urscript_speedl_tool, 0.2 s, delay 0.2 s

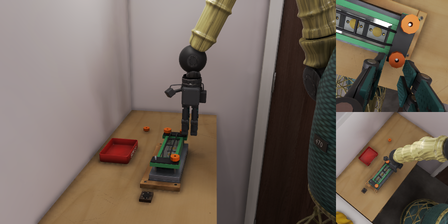R 77 381 914, -1 100 0, 14 0 99, 32. Camera 1364, 0 34 94, 100 -1 0

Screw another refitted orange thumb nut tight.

speedl(in_tool([0.012, 0.044, -0.001, -0.03, 0.00, -2.24]), a=5)
rq_move(183)
